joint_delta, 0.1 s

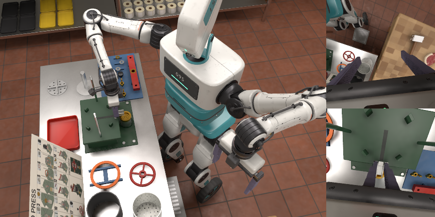R joints 99 57 -109 129 87 -78 100, 345 -218 107, 0 0 -100, -47 -88 0, 21. L joints 14 134 6 99 137 -102 11, 304 421 439, 0 0 -100, 0 100 0, 128. Torso joints 388. Base. Camera 756 598 1409, -38 -43 -82, -77 64 1

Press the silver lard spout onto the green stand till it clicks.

R489498495497486508502492 L499500500500500500500500 B500500500
